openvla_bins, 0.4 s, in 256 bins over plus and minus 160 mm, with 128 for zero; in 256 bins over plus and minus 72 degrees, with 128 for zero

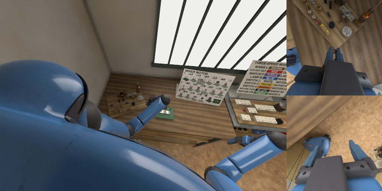R 592 318 650, 0 53 85, 87 42 -27, 94. L 41 71 890, -46 19 87, 55 -71 44, 12. Base. Head 30 58. Camera 922, 0 -53 -85

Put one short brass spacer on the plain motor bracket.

128 128 128 128 128 128 255 187 124 96 128 141 149 0 128 128 128 128 128
